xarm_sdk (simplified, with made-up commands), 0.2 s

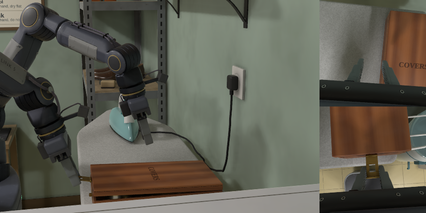R 331 -153 958, 36 0 -93, 0 -100 0, 26. L 527 -29 1011, 26 0 -97, 0 -100 0, 40. Base. Camera 333 -1200 1371, 19 96 -23, 98 -19 -1
right.set_servo_cartesian([330.9, -152.9, 958.3, -180.0, -21.4, 0.0])
right.set_gripper_position(201)
left.set_servo_cartesian([527.1, -29.4, 1010.9, 179.9, -15.0, 0.2])
left.set_gripper_position(308)
base.move(0.0, 0.0, 0.0)

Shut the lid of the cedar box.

right.set_servo_cartesian([329.8, -153.0, 941.5, -180.1, -19.7, 0.0])
right.set_gripper_position(177)
left.set_servo_cartesian([526.4, -74.7, 1007.6, 179.8, -15.1, 0.3])
base.move(-0.2, -0.1, 0.0)
